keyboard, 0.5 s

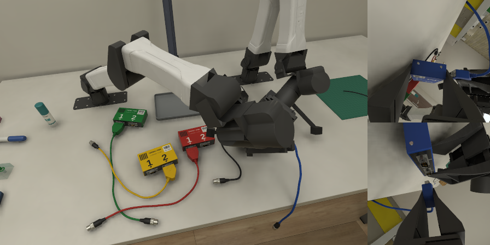R 197 405 312, 80 52 30, 3 -53 85, 15. L 237 463 360, -69 39 -61, -3 -86 -52, 60. Camera 499, -2 73 68, 100 3 0

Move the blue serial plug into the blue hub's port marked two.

R> d1 f5 w6 i2 q1 l1 x10 L> x10
